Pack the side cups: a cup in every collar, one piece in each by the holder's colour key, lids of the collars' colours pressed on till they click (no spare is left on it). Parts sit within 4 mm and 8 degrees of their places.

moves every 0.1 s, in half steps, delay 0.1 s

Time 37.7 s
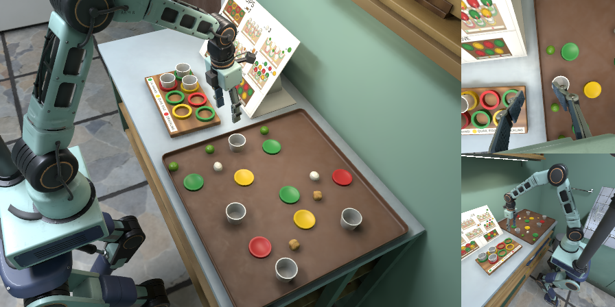C550 R507702459511599506559499419071e436592409

R579502425501510494500e524506487
R579504423503510495500
R579504423503510495500
R579504423501510494500
R579504425501508494500
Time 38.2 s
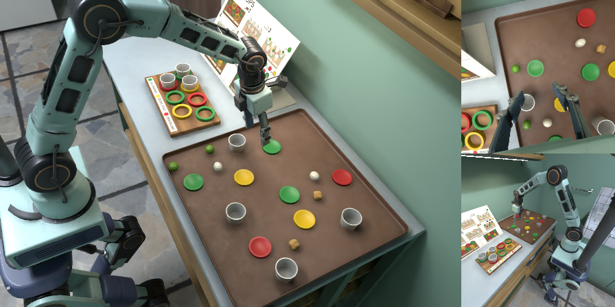C550 R528703438516598508551499414071e445595405

R577502425504508493500
R580502421504510493500
R579504423501510494500
R579504425501508494500
R579504423503508495500
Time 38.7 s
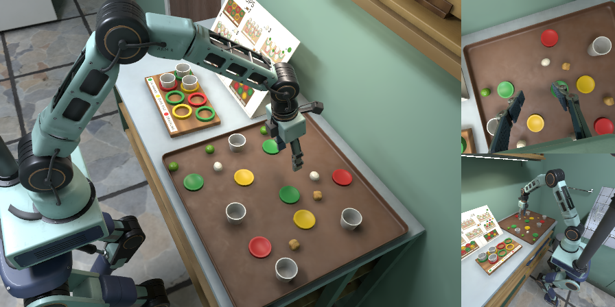C550 R550704417521597509544499410071e457601398

R579504425503508495500
R579504425501508494500
R579504425501508494500
R577504425501508494500
R572504429
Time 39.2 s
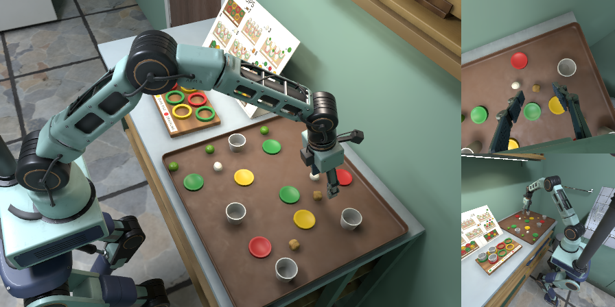C550 R571705396525596510537500407071e471613389

R562502442501502496500
R551502453501502496500
R538502464
R524502479
R511500490
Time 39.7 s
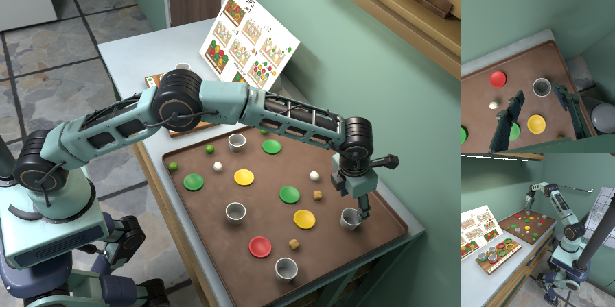C550 R585705382527596510535500406071e480626382

R505500497
hold
hold
hold
hold
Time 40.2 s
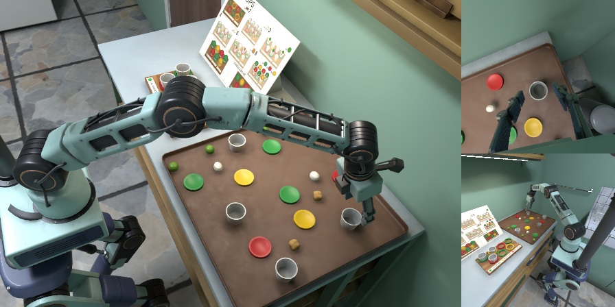C550 R586705381528596510535500406071e481626381

R500510502
R498524501
R498536501
R498540501
R500538502
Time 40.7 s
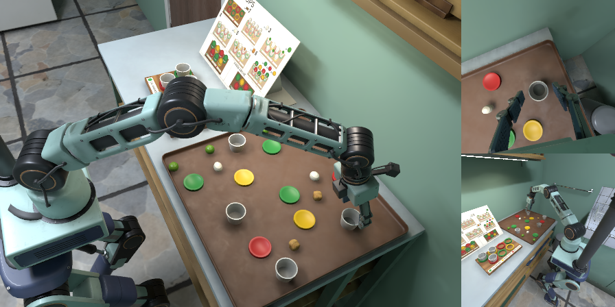C550 R586712382528596510535500406071e481627382

R500528500
R498518500
R500510500500500500475
R500506500
hold
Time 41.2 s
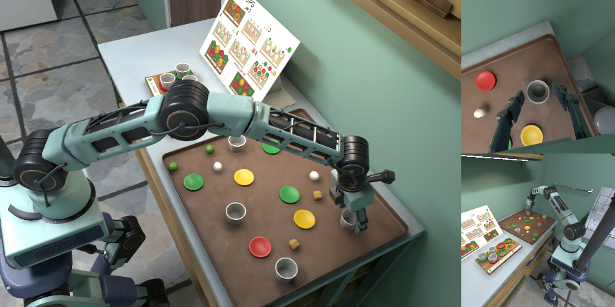C550 R586717382528596510535500406062e482629382

R500500500
hold
hold
R500480500500500500495
R500456502
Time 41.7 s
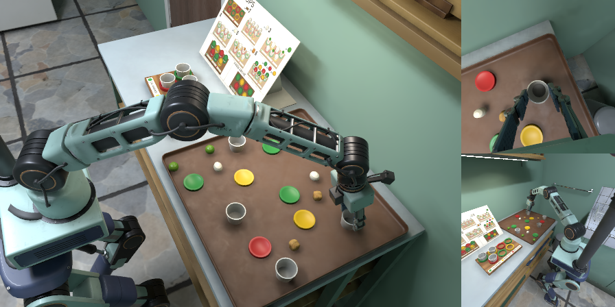C550 R586716382528596510535500406049e482628382

R495432505
R486424513500498502500
R466428535
R447442555500496500500
R433464568500496500500e441428539
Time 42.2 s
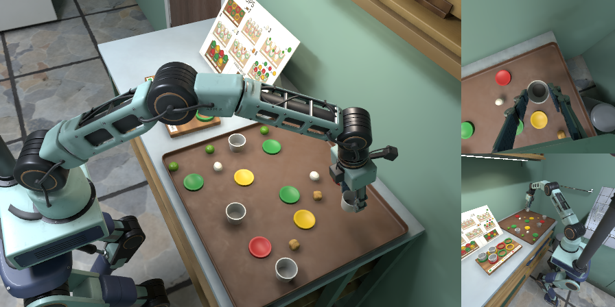C550 R579698389528596510536500407049e473615385

R425484574500496502500
R424498578500496502500
R423500577500494502500
R423502577501494502500
R424502578501494502500
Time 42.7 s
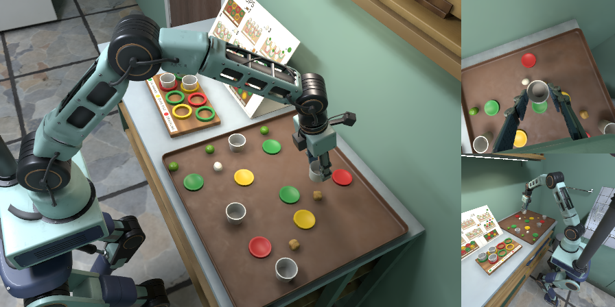C550 R558696410527595512541499409049e457600395

R424502578500494502500
R424502580500494502500
R424500578502494500500
R424500578502494500500
R423502577500494502500
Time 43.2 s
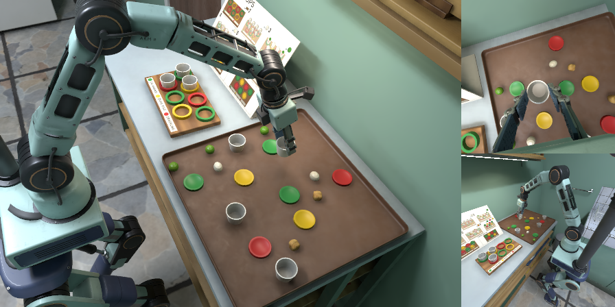C550 R538696431527595513546500411049e443592400

R422502579500494502500
R424502578500494502500
R424500578502494500500
R424502578502494500500
R424502578501494502500
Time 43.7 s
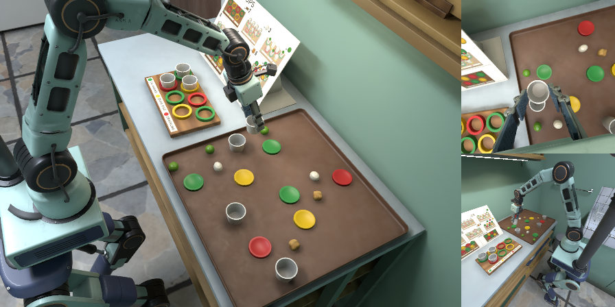C550 R517697453526595515550500414049e432588404

R424502578500494502500
R424502578500494502500
R422502579502494500500
R422502579502494500500
R424502578
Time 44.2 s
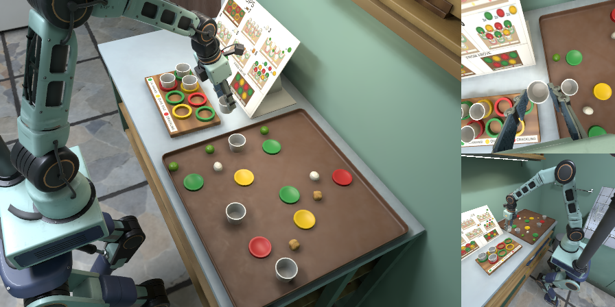C550 R496698474525596516555500416049e424588409

R425502576500496502500
R430502571500496502500
R439502563502496500500
R452502550
R464500536
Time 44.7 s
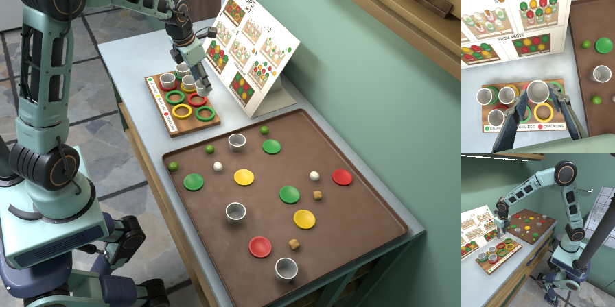C550 R479698492524596517557500418049e420589416

R478502523
R489502512
R497500503
R500498500500500500500
hold
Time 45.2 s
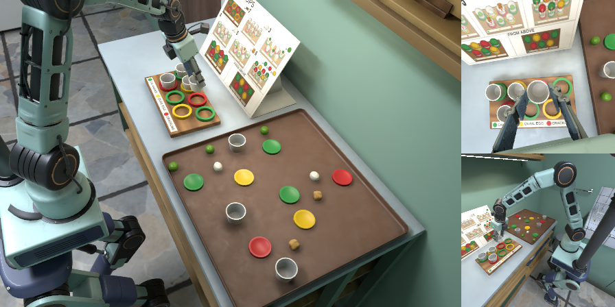C550 R475698495524596517557500418049e419589417

hold
R498516500
R496532499
R496544499
R496548499
R498544500
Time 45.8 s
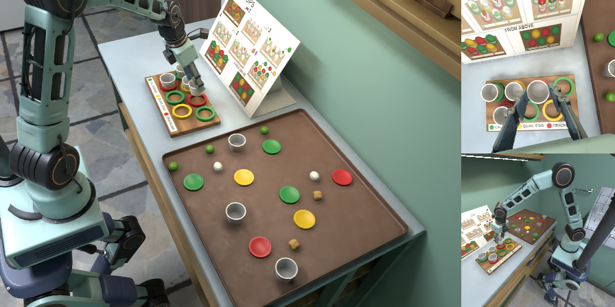C550 R475705495524596517557500418049e420591421

R498534500
R498522500
R498512500500500500512
R498508500
hold
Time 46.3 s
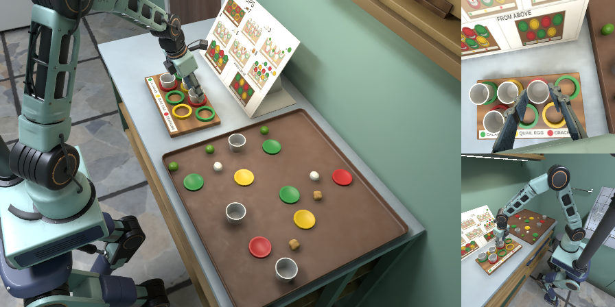C550 R474712495524596517557500418056e421593423

hold
hold
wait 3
R500480500
R503458497500500500509
R510444478500502500500
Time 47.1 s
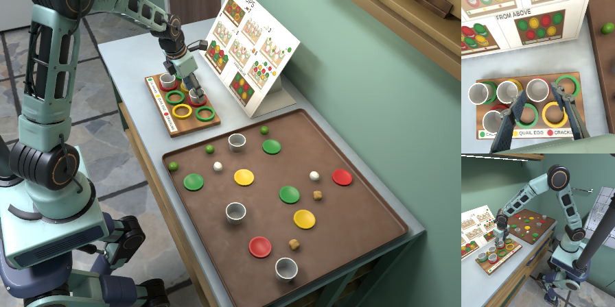C550 R474710495524596517557500418061e420592421

R520446454498504501500
R531460427498506501500
R539480411500508502500
R544494402500510502500
R544502400500510502500
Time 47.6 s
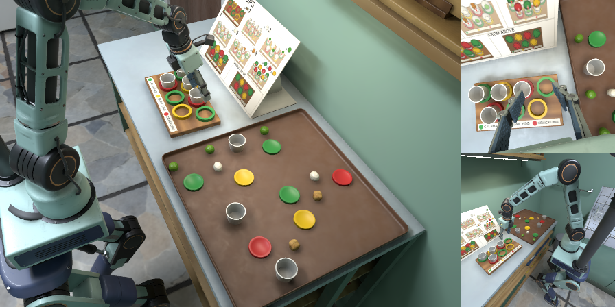C550 R482699478524596515553501415070e419586407

R544504400498510501500
R544504400498510501500
R544504400498510501500
R544504400498512501500
R542506399498512501500
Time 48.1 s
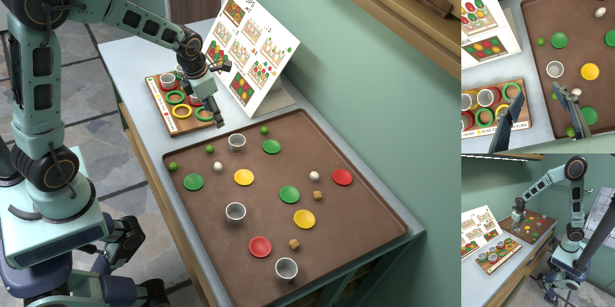C550 R494701450524596513545501411070e419583398

R542504401498512501500
R544504402498512501500
R544504402498512501500
R542506399498512501500
R542506399498512501500
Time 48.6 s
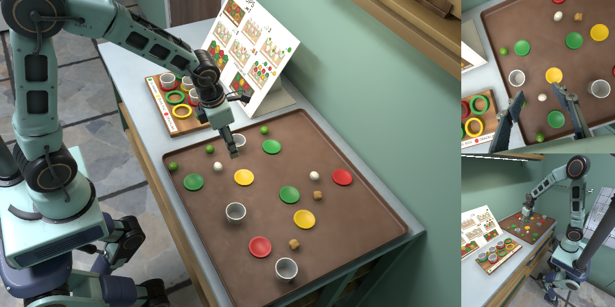C550 R505702423523597509534501406070e422583393

R544504400498512501500
R544504400498512501500
R542504399500512502500e530508497
R542504401498512501500
R542506401498512500500
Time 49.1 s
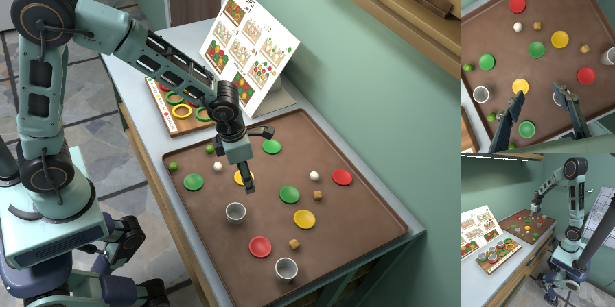C550 R517703396522597507524501403070e431585391

R542506399498512500500
R542504399498510501500
R544504402498510501500
R544504400498510501500
R542506401498508500500
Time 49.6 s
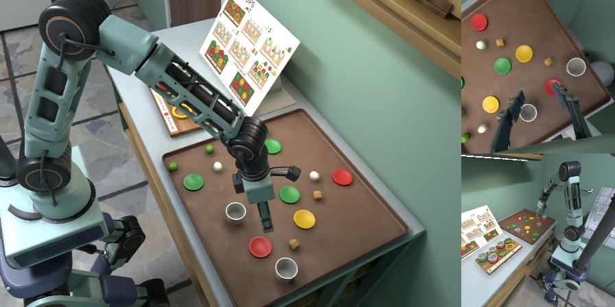C550 R529704369521598503514500401070e444591385

R537504410498506500500
R533504420498506500500
R528502439
R520502454
R513502472
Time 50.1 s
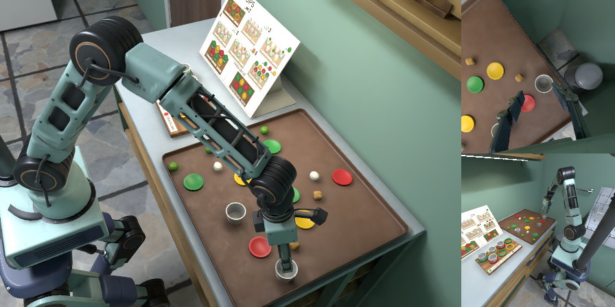C550 R538705347520598502509500400070e454596378

R505502487
hold
R500498500
hold
hold
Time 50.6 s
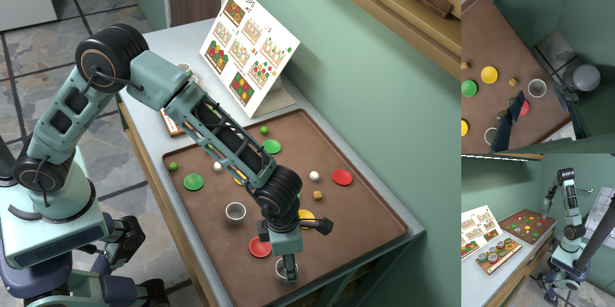C550 R539705345521598502509500400070e454597378

hold
R501510502
R501524504
R501536504
R500540502
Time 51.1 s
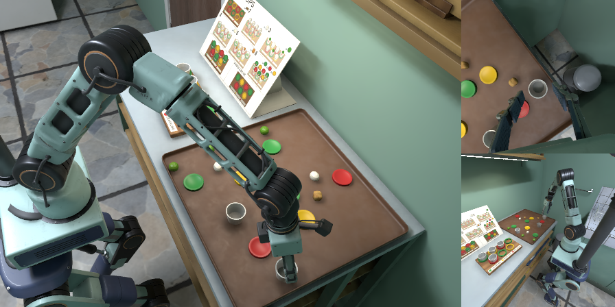C550 R539710345521598502509500400070e456598377

R500536502
R500528500
R500518500
R500510500500500500475
R500506500
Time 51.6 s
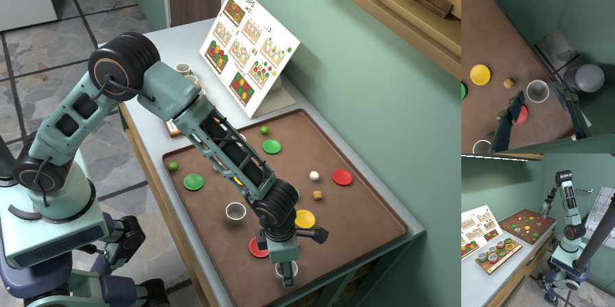C550 R539717346521598502509500400070e459600377

hold
hold
hold
hold
R500480500
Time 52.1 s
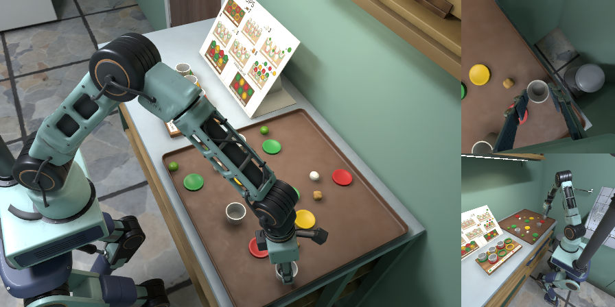C550 R539717345521598502509500400049e459601377

R500456502500500500495
R496432509500498500500
R491424518500496500500
R477428542502492500500
R464442569502488500500
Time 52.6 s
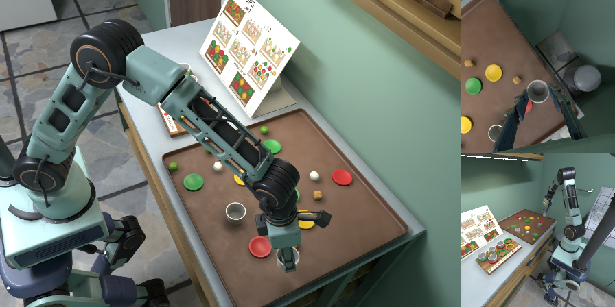C550 R536700350521598503513500401049e449594379

R453466589500488502500
R449486594500486502500
R449498596501486502500
R446502598501486502500
R446502598502484500500
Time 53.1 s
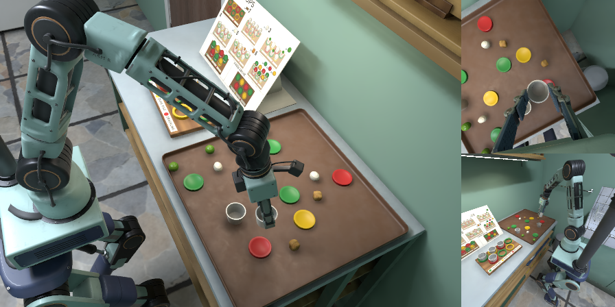C550 R523696375520598505525499403049e433586385

R448502598502484500500
R448502598501484502500
R448502598500484502500
R447502596500484500500
R446502598502484500500
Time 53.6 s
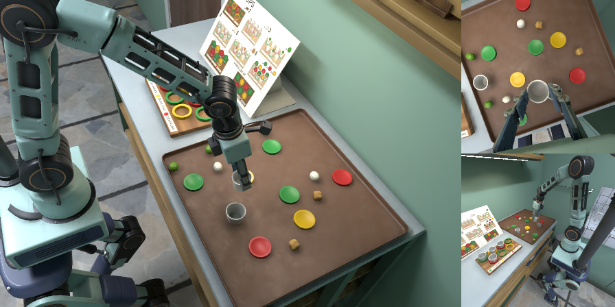C550 R508696402520598507539499408049e421582387

R446502598502482500500
R449502596501482502500
R447502596501484502500
R447502596502484500500
R446502598502482500500
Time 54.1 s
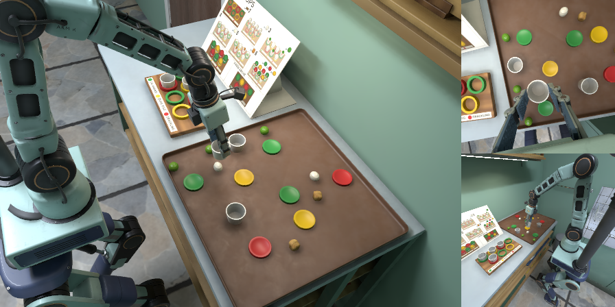C550 R494697428518598510553499415049e415581389

R446502598501484502500
R446502598501484502500
R446502598502484500500
R446502598502484500500
R446502598502484500500
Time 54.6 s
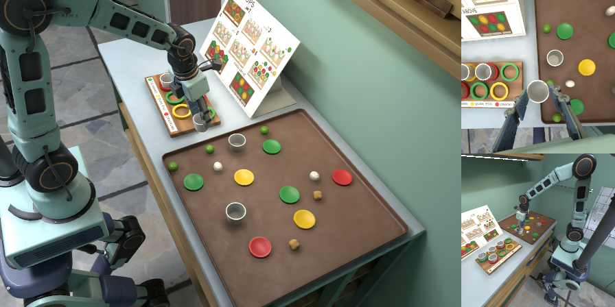C550 R479698455516598513565499424049e415582394

R446502598502486500500
R446502598502486500500
R447502596502486500500
R449502594502488500500
R451502587500490500500
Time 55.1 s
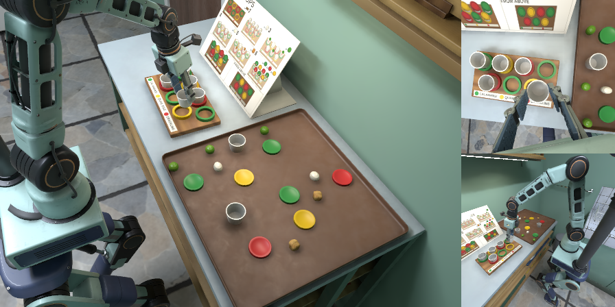C550 R465698481514598515574500433049e418585405

R457502578500494500500
R466502561502496500500e497512536
R474500547
R484500529
R493500513
